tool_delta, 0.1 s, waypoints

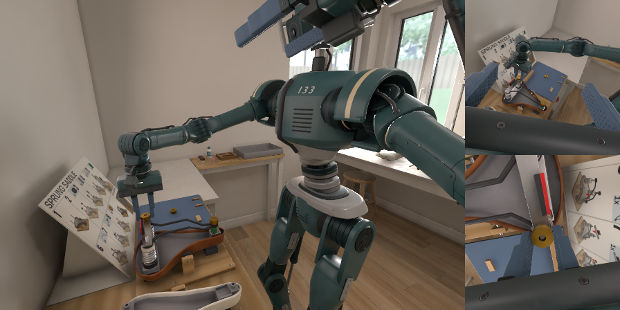R -260 334 560, 1 100 -1, -91 0 -41, 27. L 59 -69 357, -67 32 67, 71 3 70, 110. Base. Camera 480, -1 28 96, 100 2 0

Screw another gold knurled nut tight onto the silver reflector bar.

R498499501501499554488 L500500501 B500500500
